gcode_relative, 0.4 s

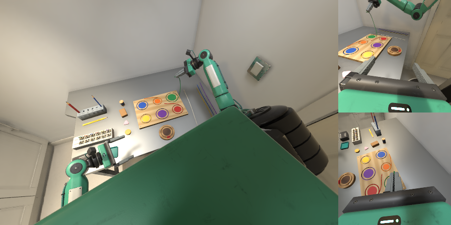R 636 -428 1027, 41 65 -64, 88 -46 10, 2. L 380 62 944, 5 -95 -32, -99 -1 -12, 110. Base. Camera 113 -38 1544, 47 -29 -84, -52 -85 0

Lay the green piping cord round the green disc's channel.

T1 G91 G1 X38.7 Y7.4 Z-37.4 A-0.3 B1.3 C1.5 S2.8
